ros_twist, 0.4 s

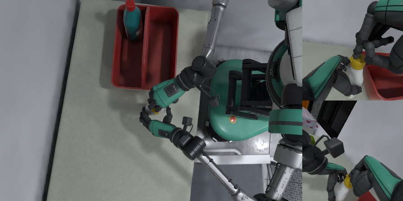R 572 206 244, 26 30 -92, 76 53 39, 0, tips 21 44 80, 18 48 125, 6 44 74, -10 40 66, -22 38 60. L 576 197 150, 17 -71 -68, -97 -23 0, 71, tips 16 -6 125, 20 -92 125, 3 -93 125, -13 -84 122, -27 -88 109. Camera 583 295 1098, 2 -13 -99, -99 -12 0

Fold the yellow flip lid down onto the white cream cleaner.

right_twist: {linear: {x: 0.001, y: -0.005, z: -0.040}, angular: {x: 0.00, y: 0.00, z: 0.00}}
right_gripper: {position: 0.000}
right_thumb: {thumb_x: 0.000, thumb_y: 0.000, thumb_z: 0.000}
right_index: {index_x: 0.000, index_y: 0.000, index_z: 0.000}
right_middle: {middle_x: 0.000, middle_y: 0.000, middle_z: 0.000}
right_ring: {ring_x: 0.000, ring_y: 0.000, ring_z: 0.000}
right_little: {little_x: 0.000, little_y: 0.000, little_z: 0.000}
left_twist: {linear: {x: 0.000, y: 0.000, z: 0.000}, angular: {x: 0.00, y: 0.00, z: 0.00}}
left_gripper: {position: 0.057}
left_thumb: {thumb_x: 0.000, thumb_y: 0.000, thumb_z: 0.000}
left_index: {index_x: 0.000, index_y: 0.000, index_z: 0.000}
left_middle: {middle_x: 0.000, middle_y: 0.000, middle_z: 0.000}
left_ring: {ring_x: 0.000, ring_y: 0.000, ring_z: 0.000}
left_little: {little_x: 0.000, little_y: 0.000, little_z: 0.000}
